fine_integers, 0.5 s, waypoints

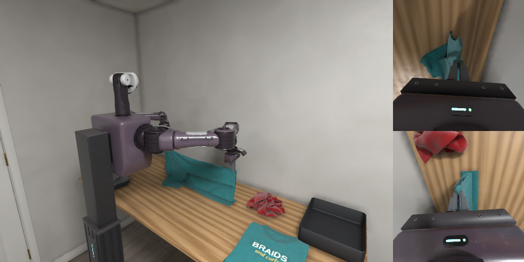R 588 -332 231, 18 0 -98, -98 3 -18, 3. L 601 277 231, 19 -1 -98, 98 -2 19, 5. Base. Camera -476 -916 779, 75 62 -24, 64 -77 0
58822,-33246,23117,-20911,21554,-1957,343,60100,27710,23106,21454,20960,1933,451,0,0,0

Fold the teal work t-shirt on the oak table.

57556,-33177,23149,-20663,21275,-2474,7,58798,27792,23121,21256,20689,2379,635,-2,-10,1
